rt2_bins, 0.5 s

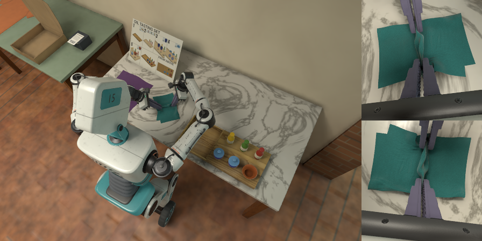R 499 -20 17, -25 31 -92, 78 63 0, 4. L 438 52 18, 35 -43 -83, -78 -63 0, 6. Base. Camera -157 -509 1246, 40 28 -87, 47 -88 -6

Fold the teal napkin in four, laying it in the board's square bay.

0 127 129 145 128 128 128 244 128 128 145 128 128 128 244 128 128 128
